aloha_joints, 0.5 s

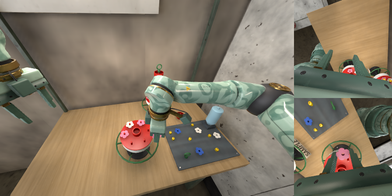R joints 97 21 -86 114 -127 115 -27, 383 -40 179, 0 0 -100, -99 14 0, 37. L joints 129 72 -95 119 -120 135 -109, 379 339 317, 1 0 -100, 95 -32 1, 60. Torso joints 320. Base. Head 0 38. Camera 160 0 541, 79 0 -61, 0 -100 0
[2.251, 1.252, -1.663, 2.069, -2.093, 2.349, -1.906, 0.54, 1.693, 0.373, -1.504, 1.997, -2.216, 2.000, -0.466, 0.34, 0.320, 0.000, 0.000, 0.000, 0.000, 0.661]

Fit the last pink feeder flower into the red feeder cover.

[2.251, 1.253, -1.663, 2.069, -2.092, 2.348, -1.906, 0.54, 1.685, 0.244, -1.500, 1.917, -2.235, 2.001, -0.363, 0.25, 0.320, 0.000, 0.000, 0.000, -0.003, 0.661]
